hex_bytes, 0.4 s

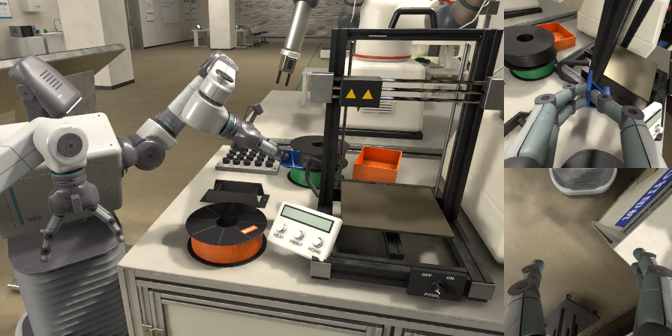R -365 455 662, 0 100 0, 84 0 54, 126, tips 0 -75 146, 12 74 147, -12 74 147. L 74 330 874, 81 54 25, 36 -11 -93, 0, tips 0 10 145, 12 -7 146, -12 -7 146. Camera 529, 0 39 92, 100 0 0

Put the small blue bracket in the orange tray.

8028037FF800800800000800800800800800800800800800AB4476A1295C6BF680FFF800800800800800800800800800
